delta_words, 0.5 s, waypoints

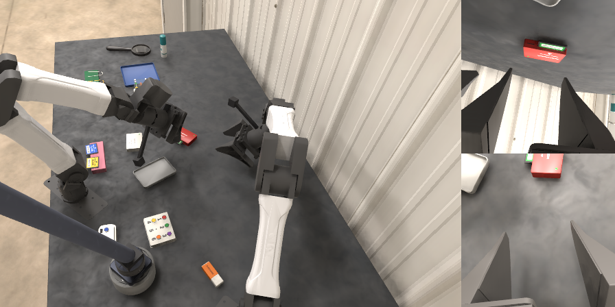R 37 732 730, -66 73 18, 29 2 96, 75. L -125 728 732, 45 68 58, -80 2 60, 60. Camera 800, 6 73 68, 100 -8 0

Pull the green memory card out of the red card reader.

L left 1 down 49 away 32 tipnear 2 ccw 4 tipleft 3
